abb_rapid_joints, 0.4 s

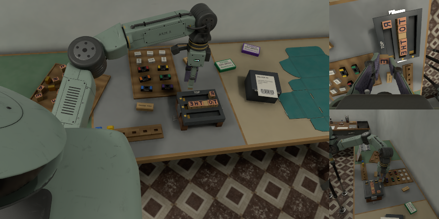R joints 7 109 90 69 -115 -99 20, 641 -410 130, -13 2 -99, -98 14 13, 23. Torso joints 607. Base. Camera -33 -188 865, 59 -12 -80, -11 -99 7
MoveAbsJ [6.8,109.0,90.1,69.3,-114.7,-99.4,20.1], vmax, fine, tool0;
g_MoveTo 23.3;
Set_torso [607.2];
Set_base [0.0,0.0,0.0];

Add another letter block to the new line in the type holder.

MoveAbsJ [15.7,108.5,92.2,61.8,-115.4,-97.9,7.7], vmax, fine, tool0;
g_MoveTo 18.6;
Set_torso [606.2];
